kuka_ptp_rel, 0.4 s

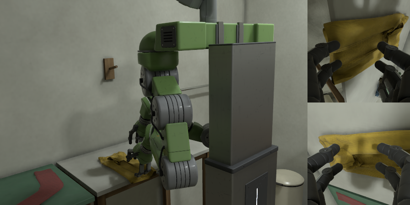R joints -43 -13 43 96 116 131 -4, 442 46 96, 43 3 -90, -90 14 -42, 59, tips 19 -37 147, 18 37 146, -18 37 147, -18 -37 146. L joints -27 -61 32 129 4 -71 -133, 345 128 53, 67 -8 -74, 74 -1 67, 59, tips 19 37 147, 18 -38 147, -18 -38 147, -18 37 147. Torso joints 682. Base. Camera -649 823 579, 76 -62 -20, -64 -77 -4

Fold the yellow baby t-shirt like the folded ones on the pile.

R: PTP_REL {A1 -16.34, A2 -12.65, A3 -8.67, A4 15.25, A5 -3.80, A6 -15.93, A7 18.45}
R: GRIP(59.2)
L: PTP_REL {A1 3.24, A2 -3.66, A3 -5.89, A4 2.51, A5 -3.77, A6 14.29, A7 -5.67}
L: GRIP(59.5)
